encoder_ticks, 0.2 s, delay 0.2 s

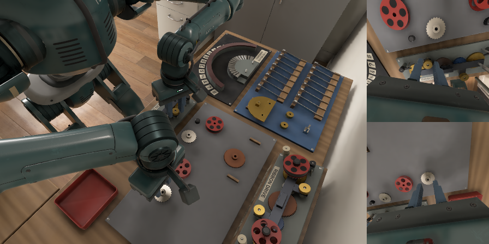R joints 113 36 -114 98 -73 78 -124, 472 -165 57, 0 0 -100, -1 -100 0, 27. L joints 93 24 -90 113 93 -90 63, 364 40 37, -1 0 -100, -43 -90 0, 27. Torso joints 263. Base. Camera 604 -290 550, -31 49 -81, 82 57 2
3332,2463,746,3167,1219,2931,643,27,3105,2325,1021,3338,3108,1023,2770,27,263,0,0,2048

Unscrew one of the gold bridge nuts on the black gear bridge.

3333,2463,747,3166,1220,2933,642,27,3099,2325,1031,3340,3102,1014,2179,27,262,0,0,2048
